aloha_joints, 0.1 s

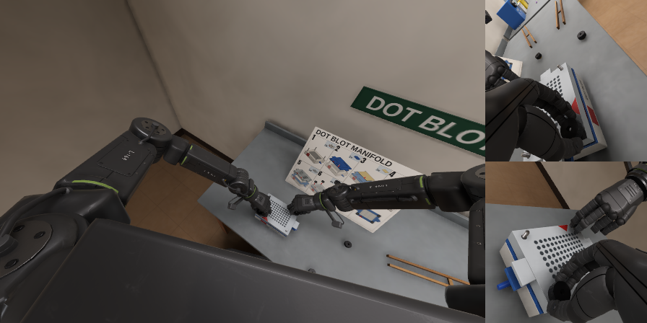R joints 85 39 -146 100 -9 11 60, 361 -159 78, 1 1 -100, -8 100 1, 20, tips 13 21 105, 20 54 105, 5 54 105, -9 34 55, -18 33 50. L joints 69 25 -122 99 -104 21 155, 331 -9 77, 0 1 -100, 18 98 1, 21, tips 12 -24 104, 20 -57 105, 5 -57 106, -8 -34 55, -18 -33 50. Torso joints 872. Base. Camera 123 14 749, 54 12 -83, 22 -98 0
[1.197, 0.430, -2.127, 1.730, -1.808, 0.366, 2.711, 0.26, 0.012, -0.024, 0.104, 0.020, -0.057, 0.105, 0.005, -0.057, 0.106, -0.008, -0.034, 0.055, -0.018, -0.033, 0.050, 1.481, 0.689, -2.557, 1.745, -0.155, 0.197, 1.040, 0.25, 0.013, 0.021, 0.105, 0.020, 0.054, 0.105, 0.005, 0.054, 0.105, -0.009, 0.034, 0.055, -0.018, 0.033, 0.050, 0.872, 0.000, 0.000, 0.000]

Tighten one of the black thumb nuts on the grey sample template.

[1.093, 0.501, -2.010, 1.784, -2.123, 0.425, 3.025, 0.23, 0.012, -0.025, 0.104, 0.019, -0.056, 0.105, 0.005, -0.055, 0.106, -0.008, -0.034, 0.055, -0.017, -0.033, 0.050, 1.496, 0.645, -2.568, 1.699, -0.266, 0.307, 1.072, 0.23, 0.013, 0.021, 0.104, 0.020, 0.051, 0.105, 0.005, 0.055, 0.105, -0.009, 0.034, 0.056, -0.018, 0.033, 0.050, 0.870, 0.000, 0.000, 0.000]
